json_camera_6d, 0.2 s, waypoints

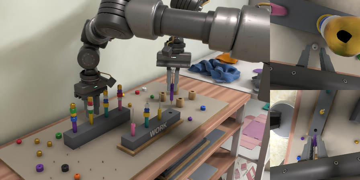R 127 -9 979, -3 97 26, -98 -7 18, 10. L -151 81 1021, 0 92 39, -65 29 -70, 25. Base. Camera 521, 0 -92 -39
{"right": {"position": [0.127, -0.009, 0.979], "rotation": [-0.188, 0.247, -0.951, -0.982, -0.074, 0.175], "gripper": 0.010}, "left": {"position": [-0.151, 0.081, 1.021], "rotation": [0.757, 0.252, -0.603, -0.653, 0.292, -0.699], "gripper": 0.025}, "base": [0.000, 0.000, 0.000]}

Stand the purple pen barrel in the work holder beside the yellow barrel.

{"right": {"position": [0.125, 0.015, 0.983], "rotation": [-0.182, 0.254, -0.950, -0.983, -0.073, 0.168], "gripper": 0.008}, "left": {"position": [-0.151, 0.100, 1.029], "rotation": [0.757, 0.253, -0.602, -0.653, 0.293, -0.698], "gripper": 0.025}, "base": [-0.001, 0.000, 0.000]}
